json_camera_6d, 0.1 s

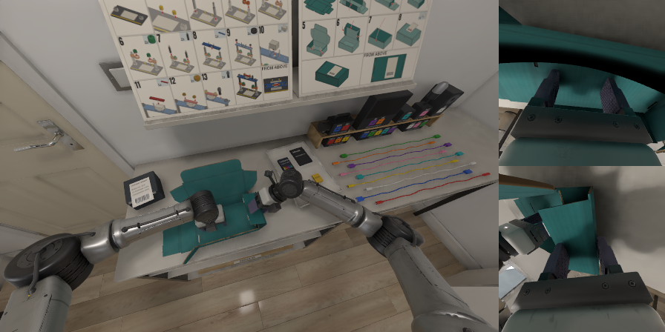R 31 159 630, -59 60 55, 76 18 62, 49. L -138 223 647, 0 59 81, 97 -21 15, 70. Base. Head -14 54. Camera 670, 0 -59 -81
{"right": {"position": [0.031, 0.159, 0.630], "rotation": [-0.267, -0.781, 0.564, 0.765, 0.184, 0.618], "gripper": 0.049}, "left": {"position": [-0.138, 0.223, 0.647], "rotation": [-0.257, -0.783, 0.567, 0.966, -0.208, 0.151], "gripper": 0.070}, "base": [0.000, 0.000, 0.000], "head": [-0.243, 0.944]}

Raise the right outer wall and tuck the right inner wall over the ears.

{"right": {"position": [0.021, 0.163, 0.627], "rotation": [-0.267, -0.781, 0.565, 0.852, 0.082, 0.517], "gripper": 0.047}, "left": {"position": [-0.137, 0.231, 0.654], "rotation": [-0.255, -0.782, 0.569, 0.967, -0.206, 0.150], "gripper": 0.070}, "base": [0.000, 0.000, 0.000], "head": [-0.243, 0.944]}
